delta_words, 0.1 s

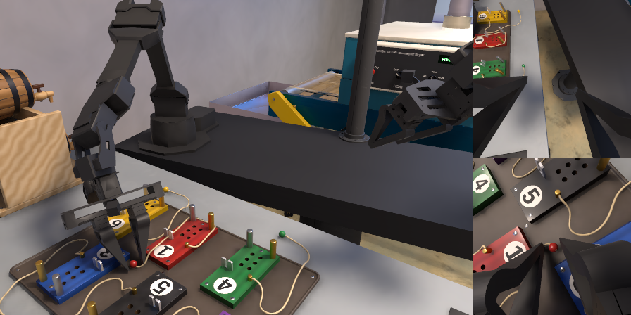R -160 381 454, 31 87 -38, -82 3 -57, 22. L 233 213 523, -41 80 44, 83 12 55, 66. Camera 394, 0 42 91, 100 0 0

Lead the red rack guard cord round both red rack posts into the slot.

R away 1 tipnear 1 ccw 1 tipright 1 close 1 L right 0 tipaway 0
